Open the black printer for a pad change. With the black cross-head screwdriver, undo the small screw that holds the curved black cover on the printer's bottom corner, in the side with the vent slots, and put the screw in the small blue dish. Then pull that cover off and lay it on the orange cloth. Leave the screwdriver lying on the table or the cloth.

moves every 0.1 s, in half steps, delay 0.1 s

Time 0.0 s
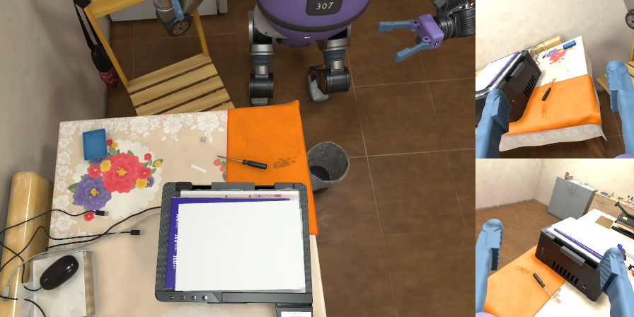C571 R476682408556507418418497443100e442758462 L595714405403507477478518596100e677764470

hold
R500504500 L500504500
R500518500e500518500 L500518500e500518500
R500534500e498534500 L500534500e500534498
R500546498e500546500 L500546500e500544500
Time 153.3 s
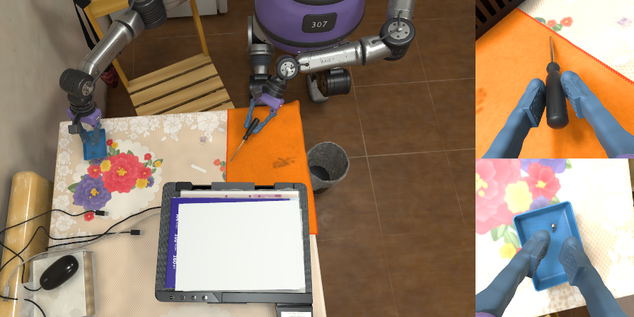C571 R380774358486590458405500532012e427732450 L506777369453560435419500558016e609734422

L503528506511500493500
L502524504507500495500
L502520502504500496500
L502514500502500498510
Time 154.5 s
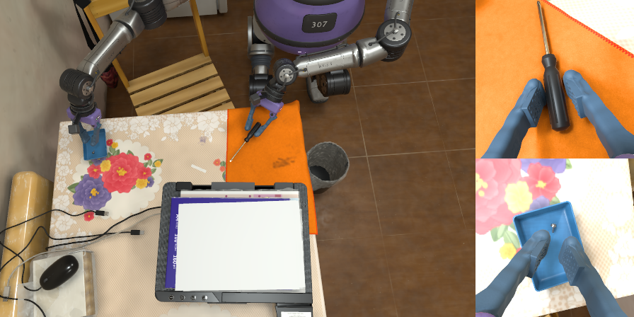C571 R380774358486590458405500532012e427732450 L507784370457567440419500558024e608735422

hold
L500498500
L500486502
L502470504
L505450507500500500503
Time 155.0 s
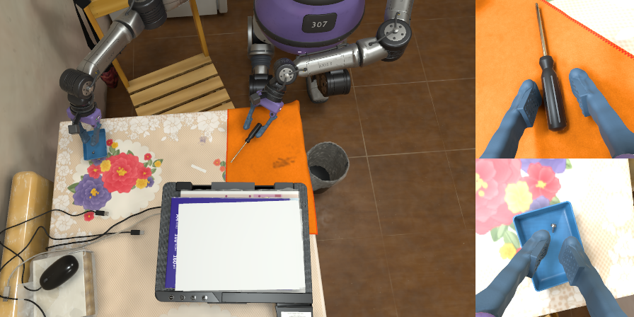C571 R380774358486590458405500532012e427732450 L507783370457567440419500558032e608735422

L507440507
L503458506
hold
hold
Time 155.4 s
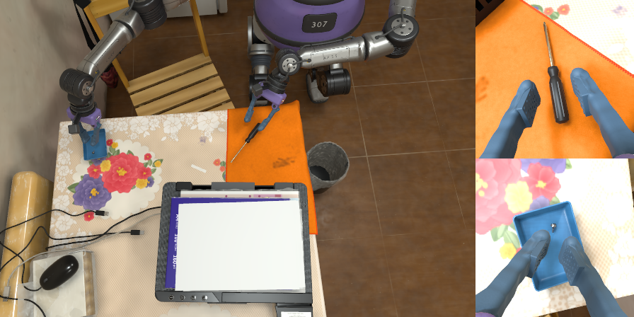C571 R380774358486590458405500532012e427732450 L508772372457567440419500558035e610729421

hold
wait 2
R530490497496502504507 L528486505
R561478497489504507500 L555472510500498500500
R578472501485504508512 L571466512e571470492
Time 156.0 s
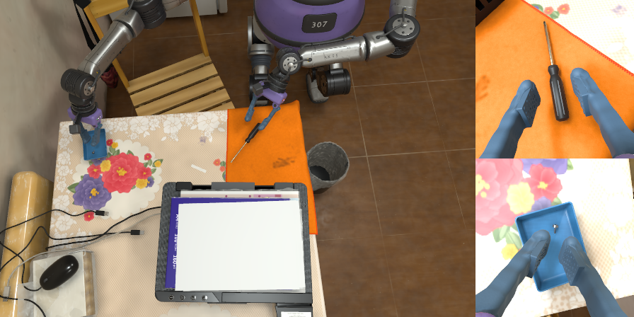C571 R382774357485589457405500532012e426733452 L510771372457567440419500558035e612728421

R591476498481504506500e473492559 L581470515498496500500
R601482495481502506507 L591476516498492500504
R607482494481502508500 L599482515498490502500
R605490494483504508505 L599492515498488502507
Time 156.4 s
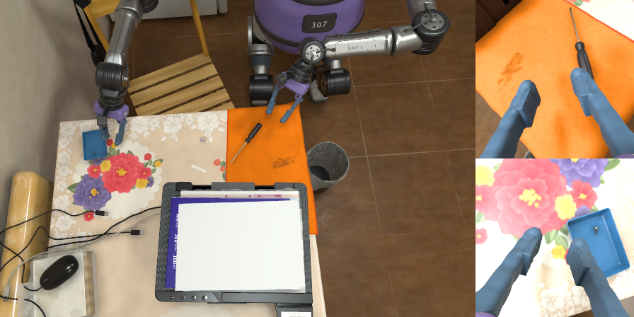C571 R402768357479582446406498535030e420731466 L527764375459566437417500555035e630722420

R604492492481504508500 L599492515496486500500
R604490492481504508506 L601492518496486500503
R605490494481504506500 L601492516498486502500
R606490492481504506506 L601494516498486502503
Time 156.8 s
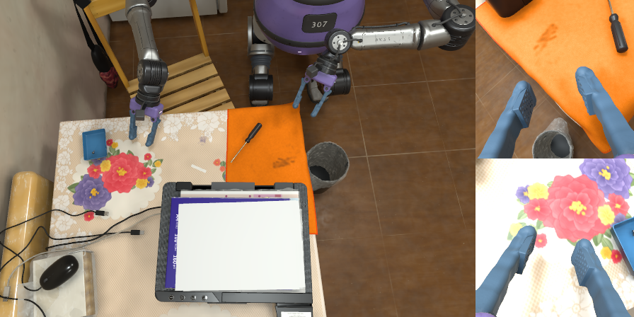C571 R425766355471572436408497538041e419732468 L549762379464563431412501547045e649721422

R604490492483504508500 L601492516496486500500
R604492490483504508507e520512452 L603494516496486500503
R604494488483504508500 L603494516496486502500
R605494484483504508510 L601494518496486502504
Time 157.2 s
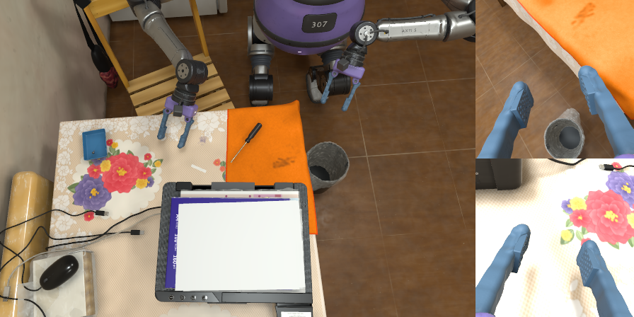C571 R448764354465560428409497542054e422735460 L571761382470561426408501538051e667721430

R603500482483502508500 L601494518498486500500
R603504478485502506509 L601492516498486500500
R603504478485504506500e559522424 L601492516496486502500
R603504478485504506510e567500421 L601494516496486502506
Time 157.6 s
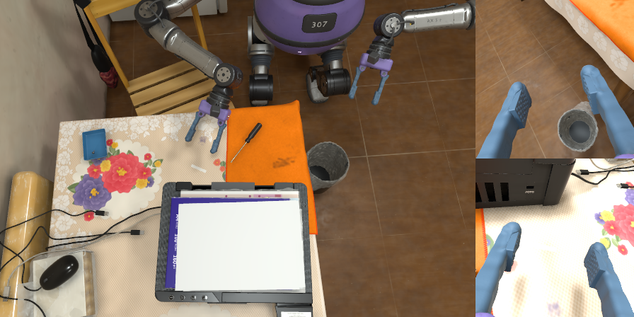C571 R474764349460548422410498544072e435742440 L596759387478558422404500527055e689722447

R603504476485504506500e572464420 L601494518496486500500
R603504476485502508509e580442421 L583494515498488500500
R601502477485502508500e591448426 L543496507
R599504477485504506510e598464435 L512498499500498500500
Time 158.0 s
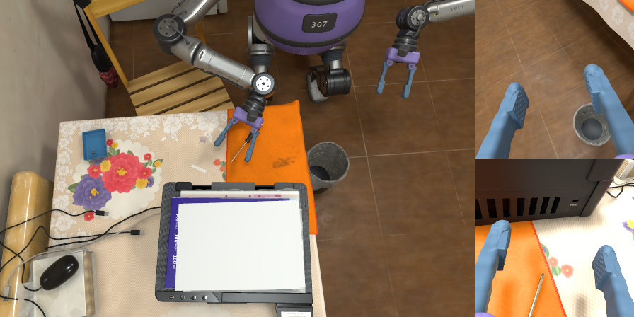C571 R497764344456535418412498547090e453732423 L615757390485556419402500519061e699723461

R595508475487504505500e601480445 L500500498
R594510472487502505500e602488455
R590516470489502505500e605482462
R582520467491500505500e608476472
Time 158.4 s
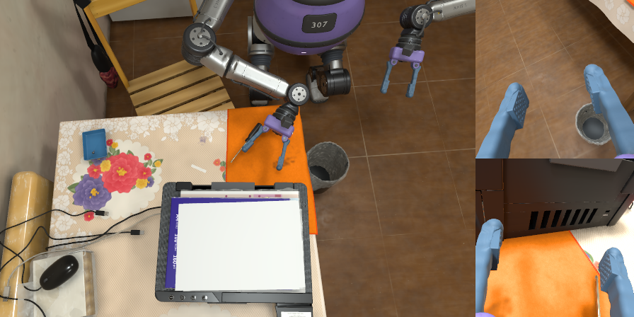C571 R515766339452526416413499549100e470729414 L615757390485556418402500518061e699723461

R577520464494500503500e607482480
R565520461496500502500e596490489
R551516460496500502500e581502495
R535510456e561512499
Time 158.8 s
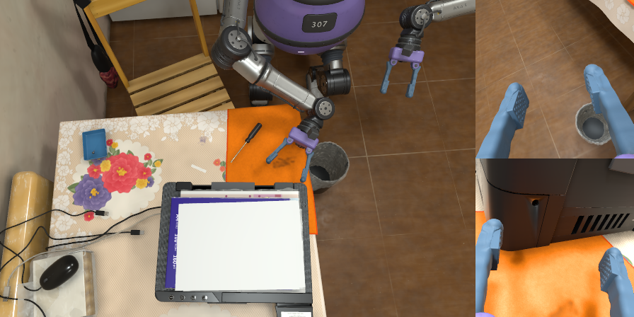C571 R532770330450519415414499551100e494726410 L615757390485556419402500518061e699723461

R519508454
R507506458500498500500
R501504478
hold
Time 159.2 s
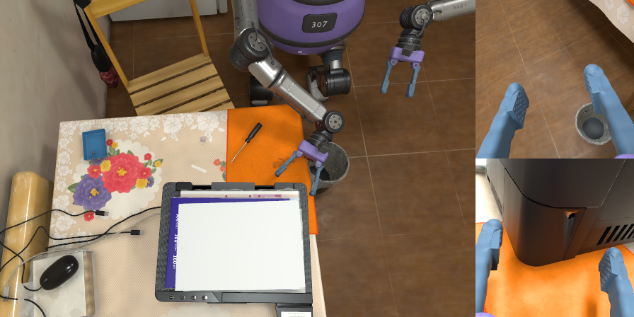C571 R537771321450517415414500551100e505729410 L615757390485556418402500518061e699723461

hold
R498502500
hold
hold
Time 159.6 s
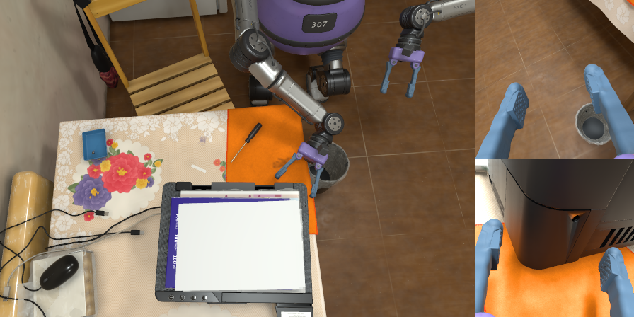C571 R537772320451518415414500550100e504729410 L615757390485556418402500518061e699723461

R500502500
hold
hold
hold
R490504485
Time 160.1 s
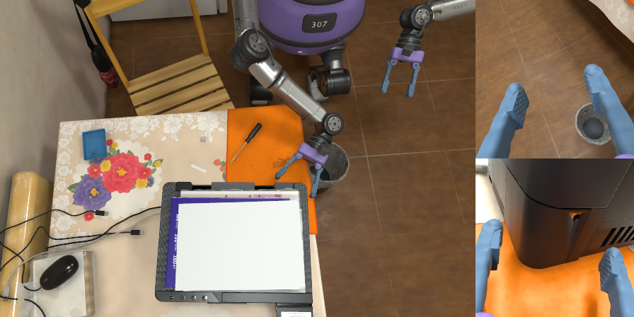C571 R537772320451518415413500550100e504730410 L615757390485556419402500518061e699723461

R481506470
R480508465
R481506472500500500500
R482504480
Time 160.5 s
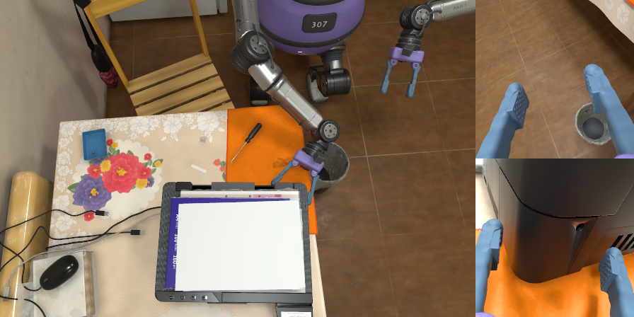C571 R533773314450518415414500551100e505732410 L615757390485556419402500518061e699723461

R483502488
R484502496
R484500502
R485498510
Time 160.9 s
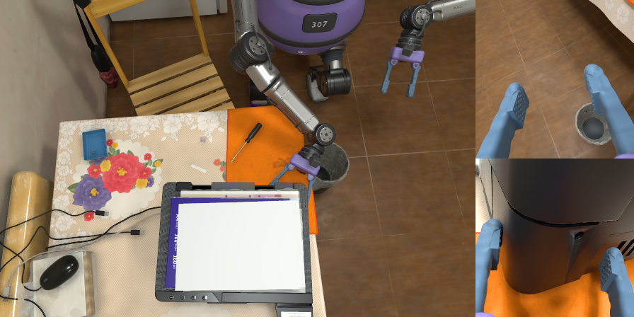C571 R531774312451518414413500549100e504732410 L615757390485556418402500518061e699723461

R482496514
R484496516
R486496517
R492496515
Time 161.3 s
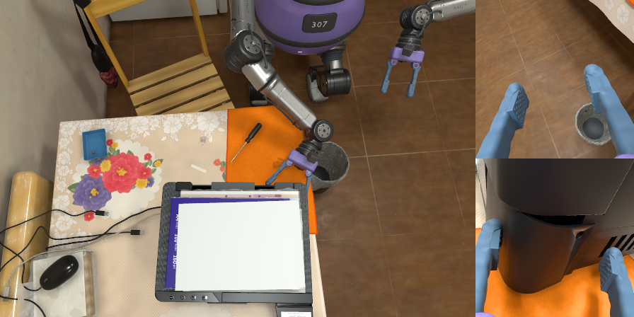C571 R529773316452518414413500549100e500730409 L615757390485556418402500518061e699723461

R498498514
R507498511
R513498508
R511500505
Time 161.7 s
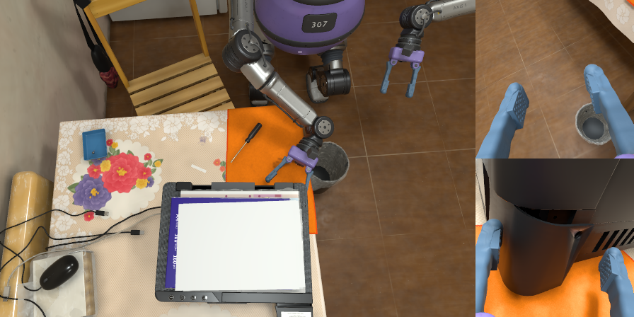C571 R530773318451518415413500550100e499730409 L615757390485556418402500518061e699723461

R504500502
R502500500
hold
R500502498500498500494
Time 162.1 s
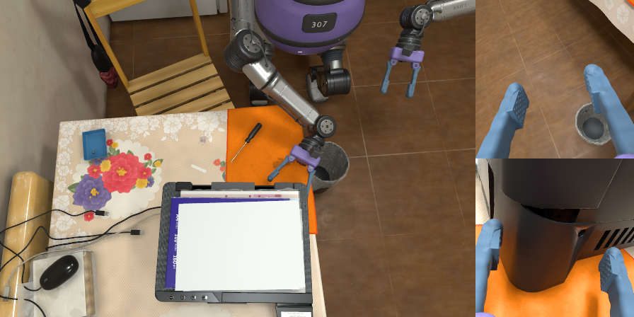C571 R531773319450518415414500550100e500730409 L615757390485556418402500518061e699723461

R501506494502486498500
R503510492504472498488
R503512490504466498500
R503512490504468498500
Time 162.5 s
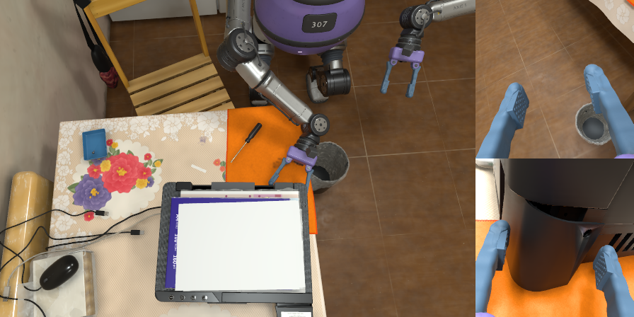C571 R532775317466520408406500535088e493728410 L615757390485556418402500518061e699723461

R503508494502480498500
hold
hold
R500500500500500500487
Re504490500
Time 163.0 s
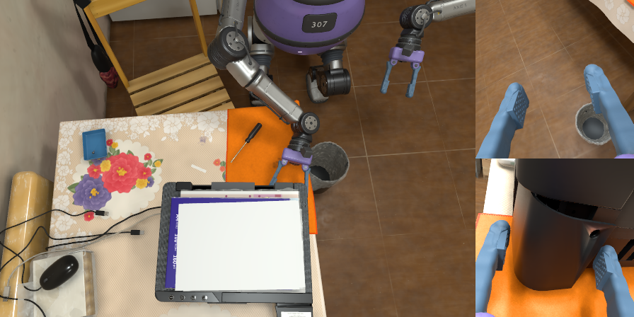C571 R532776316474521406404500526088e489727410 L615757390485556419402500518061e699723461

hold
R500498500
hold
R498500500500500500485
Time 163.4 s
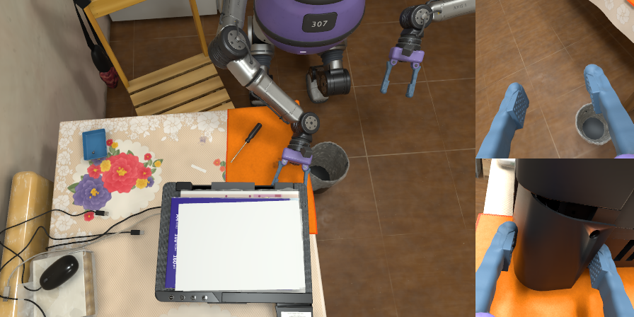C571 R532776316474521406404500526075e489726410 L615757390485556418402500518061e699722461

R500500500
hold
hold
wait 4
R499498508
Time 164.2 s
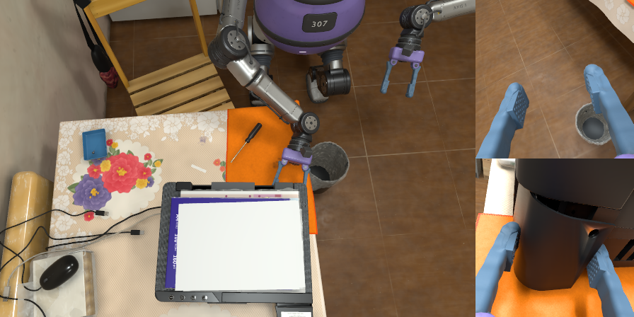C571 R532776316474521406403500526069e489726410 L615757390485556418402500518061e699722461

R500496518
R503496528
R506498537
R505498547
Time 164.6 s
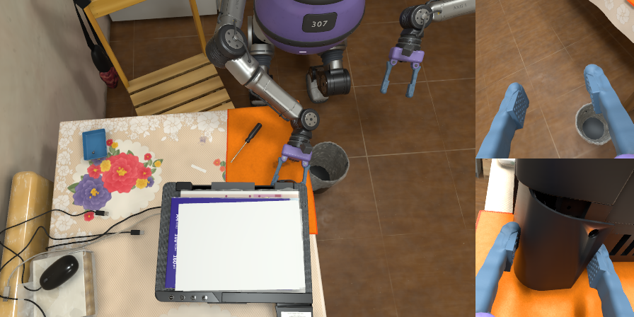C571 R532775320474521406404500526069e488725410 L615757390485556418402500518061e699722461

R502498555
R499498560
R497498562500502500490
R493496560e485484504
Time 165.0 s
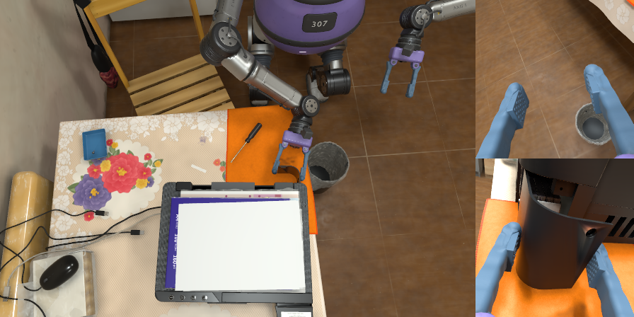C571 R533775332475521406403500526068e483723411 L615757390485556418402500518061e699722461

R489494557
R484496553
R481498546500500500500e481490506
R482502536e489484505
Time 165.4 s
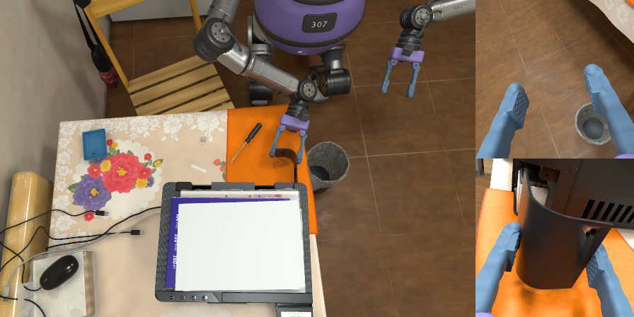C571 R530774346474521406404500526067e477719413 L615757390485556419402500518061e699723461

R487504529e494488503
R492508519e496496502
R495508509e500498500
R498506502
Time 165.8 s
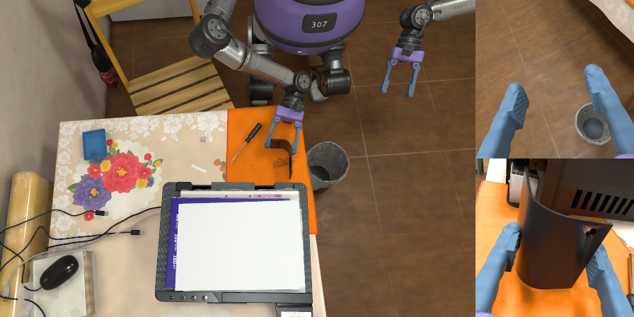C571 R528775351474521406403500526067e476718413 L615757390485556419402500518061e699723461

R500506500
hold
hold
hold
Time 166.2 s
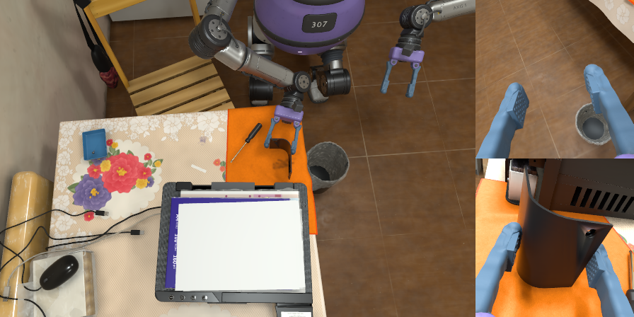C571 R528776352474521406404500526067e477718413 L615757390485556418402500518061e699723461

hold
hold
hold
hold
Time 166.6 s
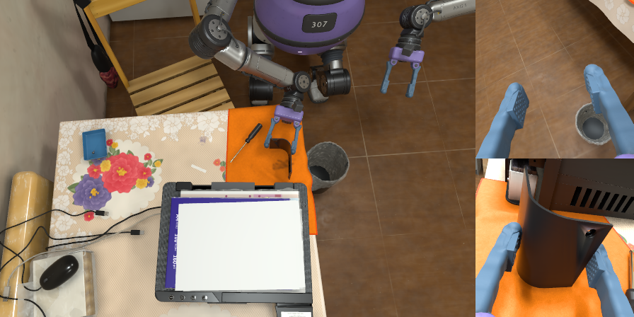C571 R528776352474521406404500526067e477718413 L615757390485556418402500518061e699723461

hold
hold
hold
R500502500500500500510
R500502500500500500513
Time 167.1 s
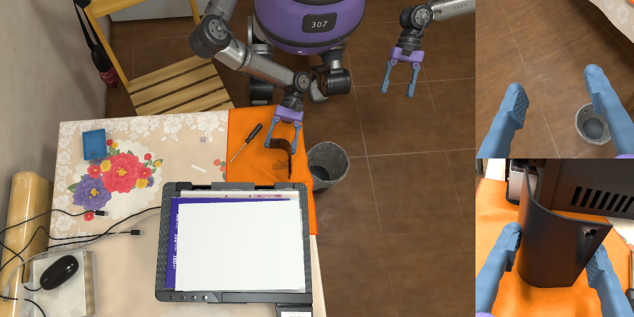C571 R528776352474521406404500526067e477718413 L615757390485556418402500518061e699723461

hold
hold
R500500500
R500500500500500500512
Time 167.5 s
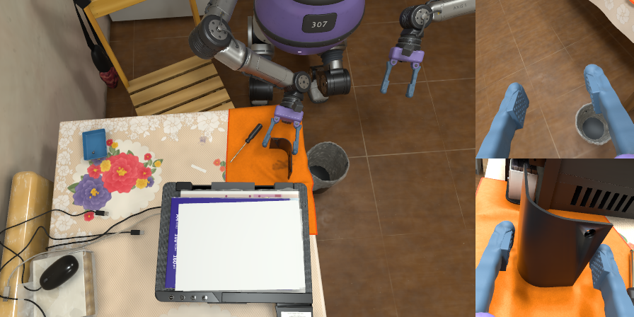C571 R528776352474521406404500526080e477718413 L615757390485556419402500518061e699723461

hold
hold
hold
R500500500500500500508
hold
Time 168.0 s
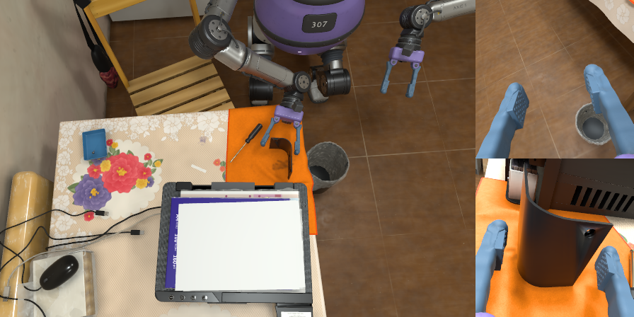C571 R528776352474521406404500526092e477718413 L615757390485556418402500518061e699723461

R501498506
R506490521
R508482533
R508476539504500500500
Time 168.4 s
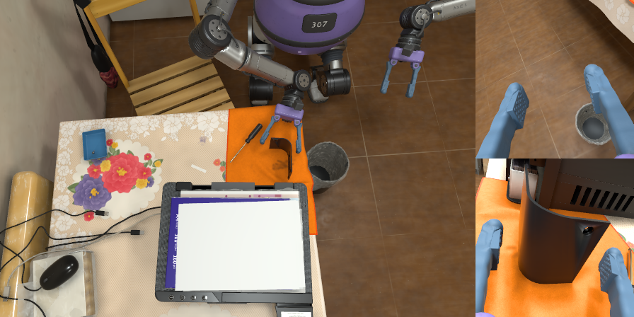C571 R528775355474521406403500526100e477717413 L615757390485556419402500518061e699723461

R502472536506498499500e493474507
R495464530512496497500
R487456525518494498500
R477450522525492495500
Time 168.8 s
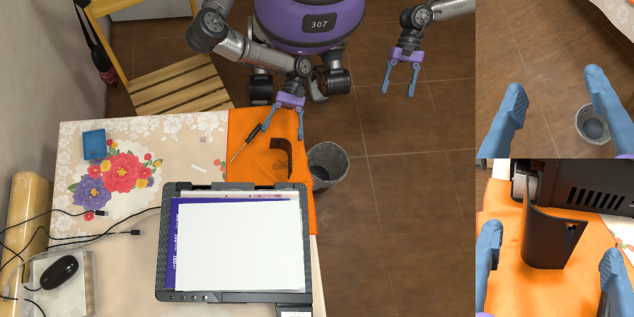C571 R529769362476526406403500525100e474712415 L615757390485556419402500518061e699723461

R472446517529490493500
R468442514531488493500
R470444515531488495500e429456560
R483464510519492496500
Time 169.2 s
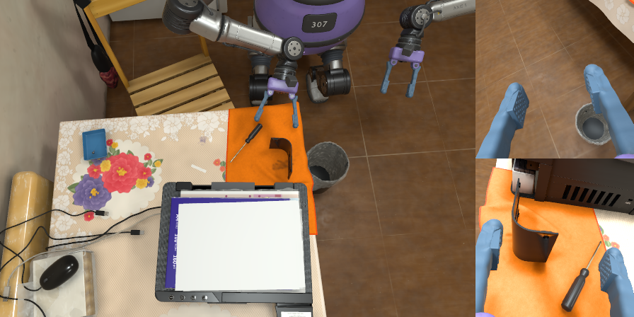C571 R522755366486548414401499516100e454700428 L615757390485556418402500518061e699723461

hold
hold
L500500500
hold
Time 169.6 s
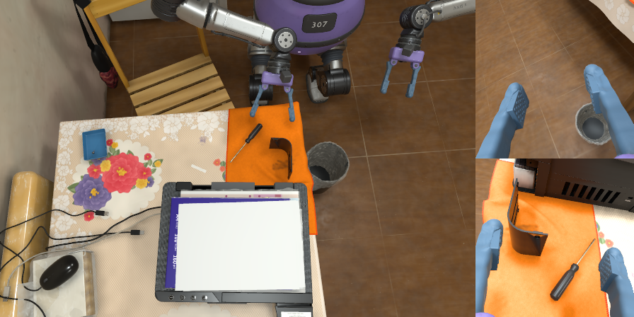C571 R521752367489553416401500513100e452699430 L615757390485556419402500518061e699723461

hold
hold
hold
hold
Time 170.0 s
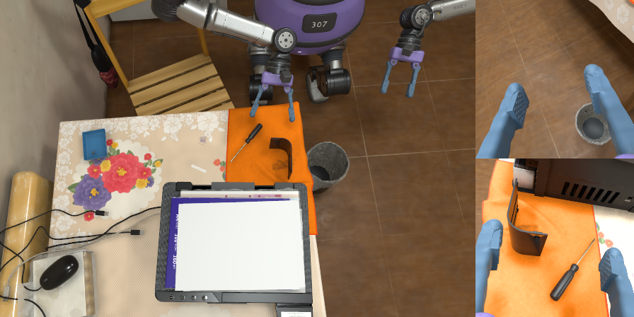C571 R521752367488553416401500513100e452699430 L615757390485556419402500518061e699723461

hold
hold
hold
hold
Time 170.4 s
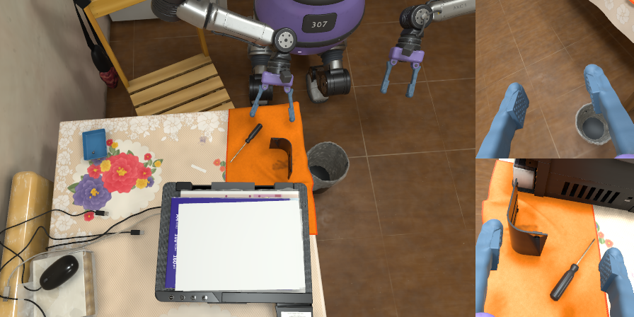C571 R521752367488553416401500514100e452699430 L615757390485556418402500518061e699723461

done
